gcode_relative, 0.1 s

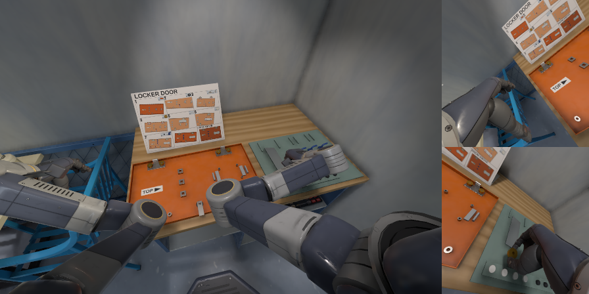R 452 -360 106, 1 -1 -100, 99 -10 1, 10, tips 15 29 124, 15 63 126, 7 45 62, -10 43 56, -22 41 51. L 449 351 222, 0 0 -100, -100 0 0, 96, tips 15 12 123, 21 -106 124, 4 -106 125, -13 -107 122, -28 -104 102. Base. Camera 112 -15 667, 67 -13 -73, -19 -98 0

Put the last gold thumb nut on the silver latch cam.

T1 G91 G1 X-2.9 Y31.3 Z0.3 A0.0 B0.0 C4.7 S0.0
T1 M100 (index) 0.8 -1.1 -0.8
T2 G91 G1 X0.0 Y0.3 Z-0.1
